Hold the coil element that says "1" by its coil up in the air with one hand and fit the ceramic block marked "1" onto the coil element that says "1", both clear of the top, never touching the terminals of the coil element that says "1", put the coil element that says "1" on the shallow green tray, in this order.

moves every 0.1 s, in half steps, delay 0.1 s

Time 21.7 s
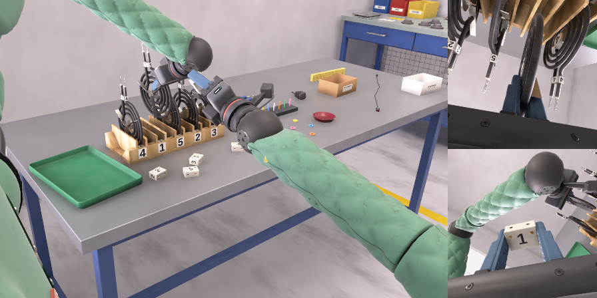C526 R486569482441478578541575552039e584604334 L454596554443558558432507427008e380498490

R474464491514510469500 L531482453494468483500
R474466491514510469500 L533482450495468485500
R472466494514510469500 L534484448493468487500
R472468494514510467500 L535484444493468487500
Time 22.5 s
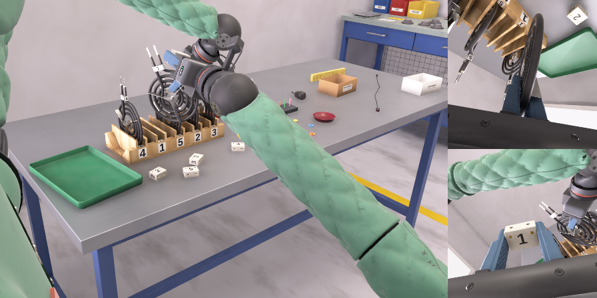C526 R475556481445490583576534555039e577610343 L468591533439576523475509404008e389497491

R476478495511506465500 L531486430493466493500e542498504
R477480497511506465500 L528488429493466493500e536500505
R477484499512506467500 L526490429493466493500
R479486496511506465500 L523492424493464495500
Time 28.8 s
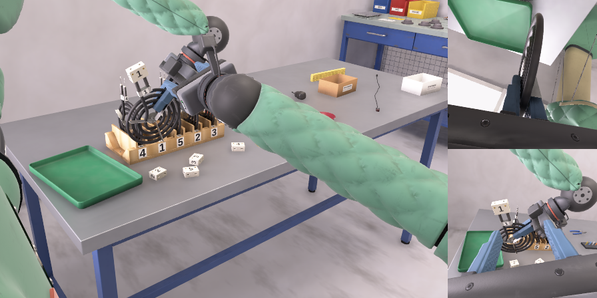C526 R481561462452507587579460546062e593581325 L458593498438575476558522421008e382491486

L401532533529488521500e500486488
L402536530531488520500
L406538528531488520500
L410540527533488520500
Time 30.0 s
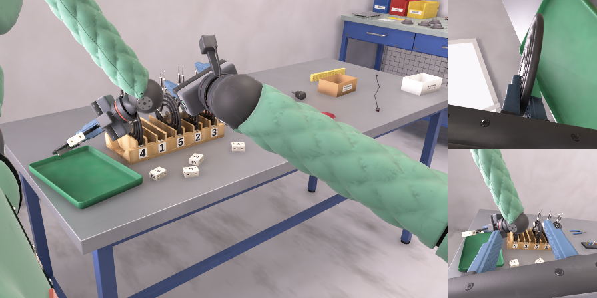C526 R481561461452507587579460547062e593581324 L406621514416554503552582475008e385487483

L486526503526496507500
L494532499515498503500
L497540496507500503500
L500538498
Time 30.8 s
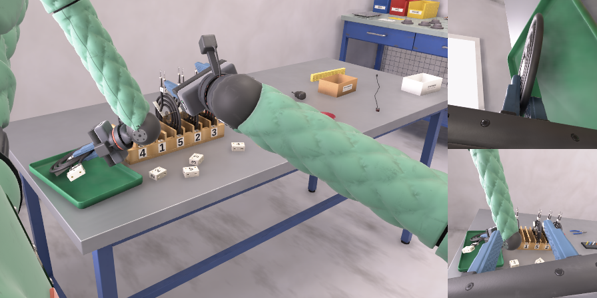C526 R481561462452507587579460547062e593581324 L403636516412546511546589494008e394498492

hold
hold
hold
hold
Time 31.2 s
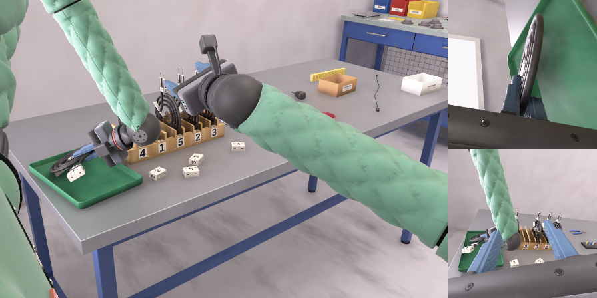C526 R481561462452507587579460547062e593580324 L403636516412546512546589494008e394498492

R498498498
hold
hold
hold
L498498498500498498532
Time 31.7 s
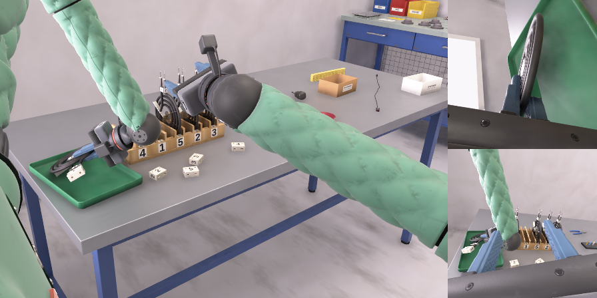C526 R481561462452507587579460547062e593581325 L403636516412546512546589494008e394498492

hold
L497498496500500498500
hold
R499496496
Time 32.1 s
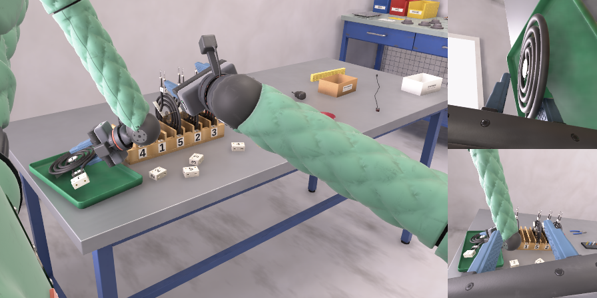C526 R481561462452507587579460547062e593581325 L402636516412546511546589494040e394498492

L502494498
hold
hold
hold
L509500496499500494500
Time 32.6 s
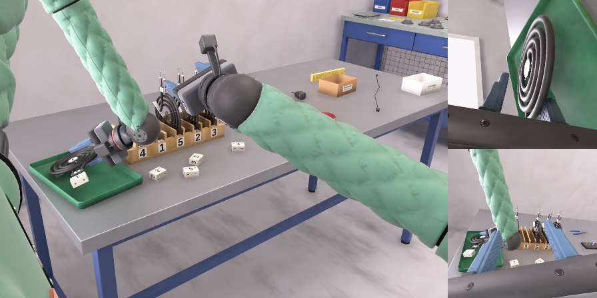C526 R481561462452507587579460547062e593580325 L403636516412547511546588494040e394498492

L519502494500500490500
L524504495499500486500e493510506
L524504495499500486500
L524504495499500484500
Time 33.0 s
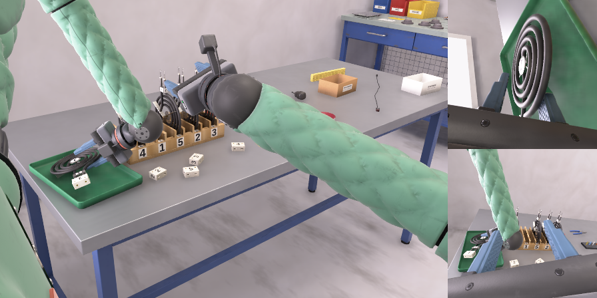C526 R481561462452507587579460547062e593580325 L407638515416553511553585493040e392498492

L523506493497500484500
L523506493497500484500
L525504495499500486500
L525504495499500486500
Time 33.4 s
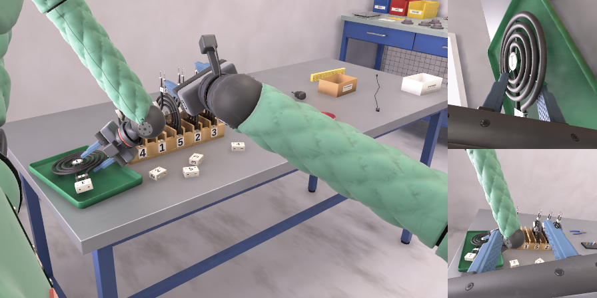C526 R481561462452507587579460547062e593580325 L412640514422562510562578492040e387499492

L523504493499500486500
L521502494
L521496494499500496500
L527478494
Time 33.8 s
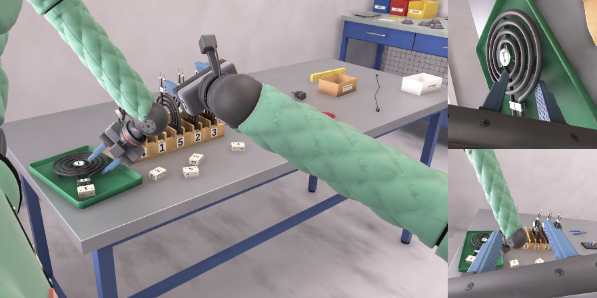C526 R481561462452507587579460547062e593580324 L417641514427568509567573492040e384500492

L533456493
L539436492
L545420491e521466483
L543410491
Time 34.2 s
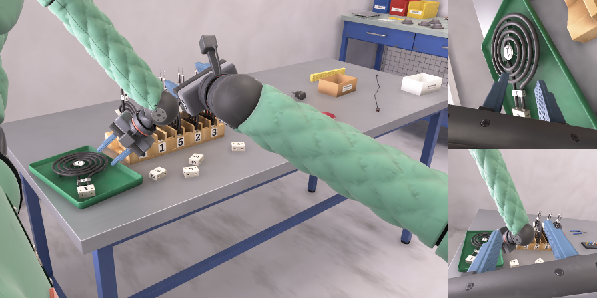C526 R481561462452507587579460547062e593581325 L425631513428569509568573491040e384497490

L541412491
L537418492
L531432494
L517462494
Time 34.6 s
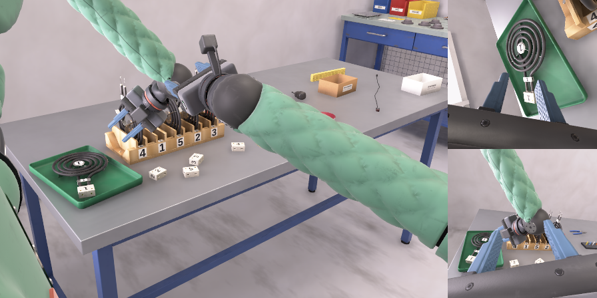C526 R481561462452507587579460547062e593581325 L434614512428569509568573491040e385487484

hold
L500496498
hold
hold
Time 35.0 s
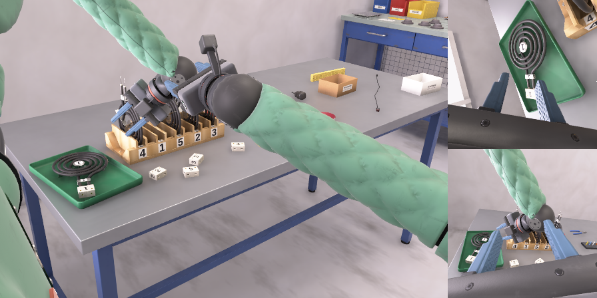C526 R481561462452507587579460547062e593580325 L435611512428569509568573491040e386485482

hold
hold
hold
hold
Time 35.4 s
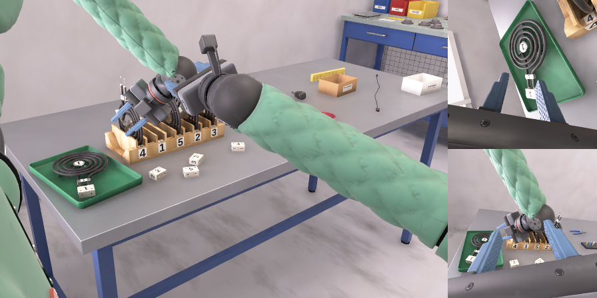C526 R481561462452507587579460547062e593580325 L435611511428568509568573491040e386485482

hold
hold
hold
hold
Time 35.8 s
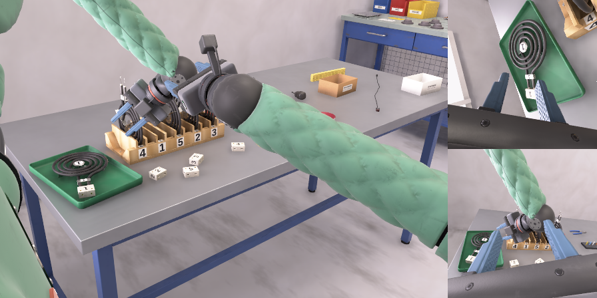C526 R481561462452507587579460547062e593580325 L435611511428568509568573491040e386485482

done
